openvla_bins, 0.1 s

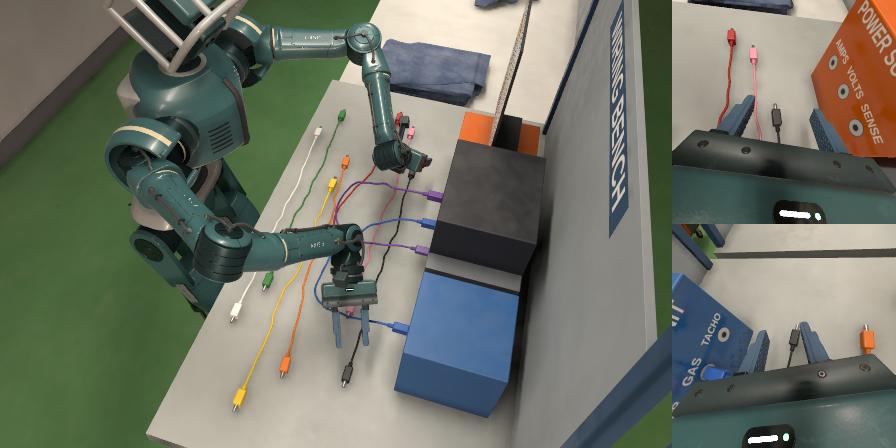R 33 239 1193, 7 100 -2, -100 7 -7, 44. L 210 -185 1572, 41 -11 90, 84 43 -33, 77. Base. Camera 1166, 3 -65 -76

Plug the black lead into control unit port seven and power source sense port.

128 134 135 128 128 128 101 128 132 133 128 128 128 179 128 128 128
